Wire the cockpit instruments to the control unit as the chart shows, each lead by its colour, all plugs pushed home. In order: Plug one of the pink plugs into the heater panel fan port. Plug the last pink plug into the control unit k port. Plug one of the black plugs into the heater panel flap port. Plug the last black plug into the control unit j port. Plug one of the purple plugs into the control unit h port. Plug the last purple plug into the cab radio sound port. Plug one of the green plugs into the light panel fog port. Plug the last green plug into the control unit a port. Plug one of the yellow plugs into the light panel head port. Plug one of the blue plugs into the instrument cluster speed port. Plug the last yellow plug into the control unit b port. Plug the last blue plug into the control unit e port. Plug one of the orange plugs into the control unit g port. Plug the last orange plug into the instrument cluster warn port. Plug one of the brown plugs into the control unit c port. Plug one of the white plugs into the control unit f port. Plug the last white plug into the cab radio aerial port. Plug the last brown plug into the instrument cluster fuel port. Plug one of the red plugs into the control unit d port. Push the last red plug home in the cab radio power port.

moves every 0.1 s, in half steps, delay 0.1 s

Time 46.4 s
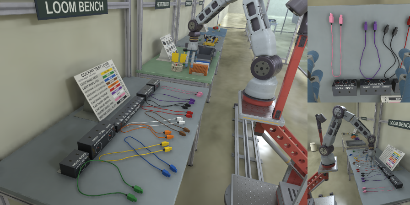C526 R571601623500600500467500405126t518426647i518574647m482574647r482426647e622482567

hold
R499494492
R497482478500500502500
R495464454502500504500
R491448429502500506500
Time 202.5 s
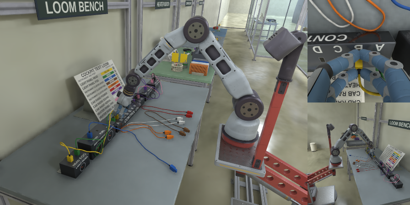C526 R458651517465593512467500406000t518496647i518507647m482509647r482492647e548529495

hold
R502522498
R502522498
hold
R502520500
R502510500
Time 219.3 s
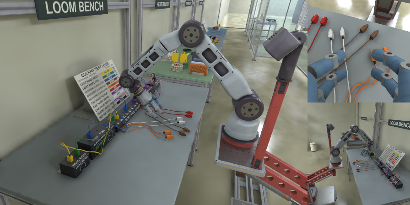C526 R515640510570571508507504400041t518471647i518529647m482529647r482471647e542534492

R531546462498494474500
R522536475499496486500
R513526485498498494500
R506512494
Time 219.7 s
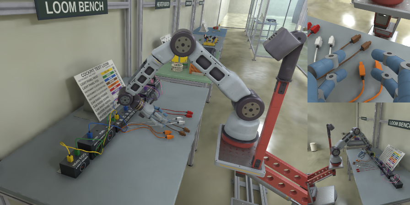C526 R521649502581557511513501401041t518471647i518529647m482529647r482471647e534543488

hold
hold
hold
R498514498500496502500t500503500i500498500m500498500r500503500
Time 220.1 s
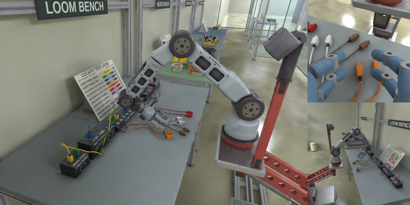C526 R522651501582557511513500401041t518471647i518529647m482529647r482471647e533544488

R496532496500492502500t500506500i500494500m500494500r500506500
R496550496500488500500t500509500i500491500m500491500r500509500
R498558496500488500500t500506500i500489500m500489500
R502548498500492500500t500506500i500494500m500494500r500506500
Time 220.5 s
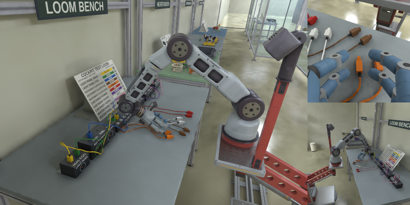C526 R522658500581557516519500402027t518479647i518522647m482522647r482477647e530547486

R504530500t500506500i500494500m500494500r500506500
R506514502t500506500i500494500m500494500r500506500
R506506500t500506500i500494500r500506500
Rt500506500i500494500m500494500r500506500
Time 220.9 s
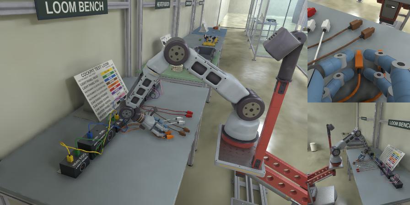C526 R522664500580557518521500402012t518486647i518514647m482515647r482484647e527551485

R502502500t500506500i500494500m500494500r500506500
Rt500506500i500494500m500494500r500507500
Rt500505499i500494499m500494499r500507499
Rt500502499i500498499m500498499r500503499
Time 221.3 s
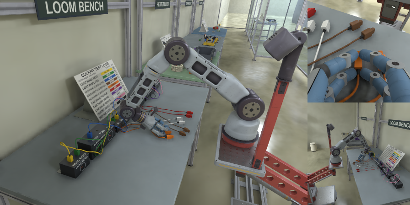C526 R523663501580557518522500402000t518493647i518508647m482509647r482489648e528551485

Rt500505498i500493497m500492497r500509497
Rt500509496i500487494m500487494r500514494
Rt500512494i500482491m500481491r500520491
hold
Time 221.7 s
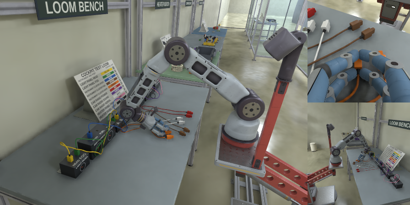C526 R523664501580557518521500402000t518495646i518506646m482508647r482490647e528551485

R500498500r500519491
R498490500
R498480498
R496470498
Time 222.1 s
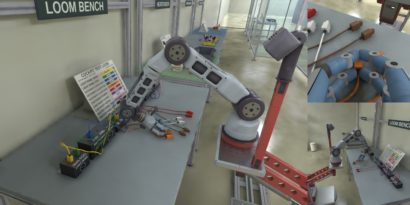C526 R522662500580557518521500402000t518495646i518506646m482507647r482490647e528550485

R494464498
R494470500
R496480500
R498490500
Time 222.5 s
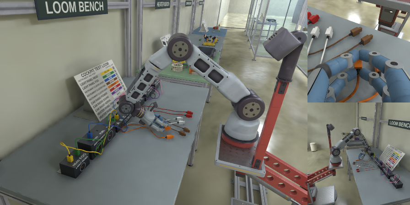C526 R522656500580557518521500402000t518495646i518506646m482507647r482490647e530546485

hold
hold
R496484506502502506500
R489464515501504512500
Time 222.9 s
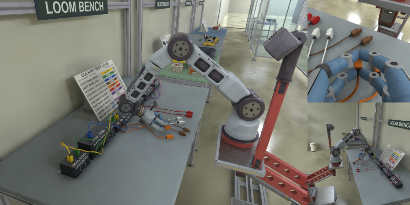C526 R521655500580558517521500402000t518495646i518506646m482507647r482490647e531546485

R480442533501508522500
R473436548502512530500
R468436562502514536500
R465448568501514538500
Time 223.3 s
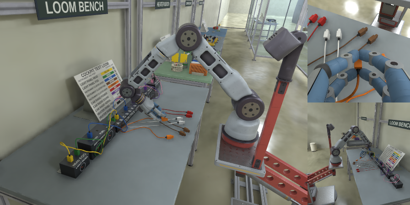C526 R516644508570571513514504401000t518495646i518506646m482507647r482490647e539536489

R465460570503512538500
R465468570503512538500
R465476570503514538500
R467478570501514538500
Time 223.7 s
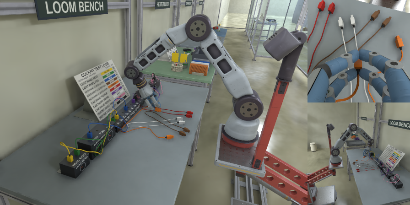C526 R509636522549587509503508400000t518495646i518506646m482507647r482490647e551527496

R467482568501514538500
R465484568503514538500
R461488568503514538500
R459488567503512538500
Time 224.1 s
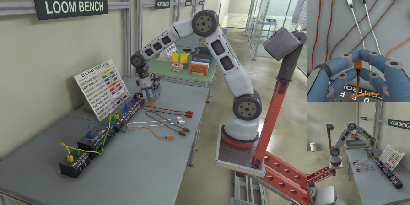C526 R501633536525597506490509401000t518495646i518506646m482507647r482490647e559522502

R458490565503512538500
R454494563503514540500
R446500562501514540500
R438506560501514538500
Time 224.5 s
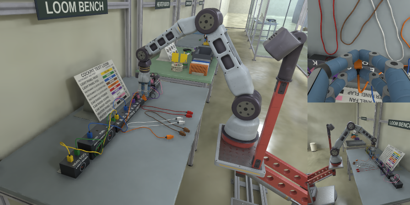C526 R491632550498600507478506403000t518495646i518506646m482507647r482490647e563521507

R432514556504512536500
R433522550504512534500
R439530540502510528500
R450534529501506518500
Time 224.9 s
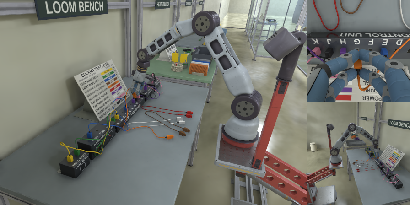C526 R476635561475596510469502405000t518495646i518506646m482507647r482490647e562524512

R465530516
R478520507500500504500
R490510501
hold
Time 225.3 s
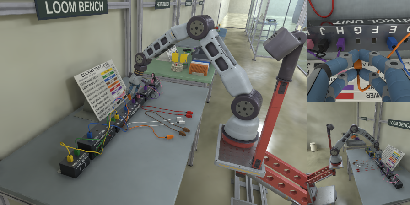C526 R470640564469595510467500406000t518495646i518506646m482507647r482490647e557529516

hold
hold
R508518497502500506500
R514534495503500510500
R516538495503500508500
